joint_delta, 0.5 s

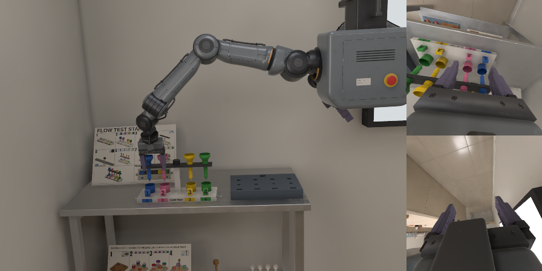R joints 127 -20 -108 117 -72 47 134, 214 -22 312, -11 -57 -81, 98 -18 0, 94. L joints -15 109 -92 71 39 34 108, 90 810 171, 26 -2 -96, 9 100 0, 70. Torso joints 562. Camera -1440 618 606, 98 -1 -20, -2 -100 -5

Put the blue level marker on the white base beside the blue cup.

done
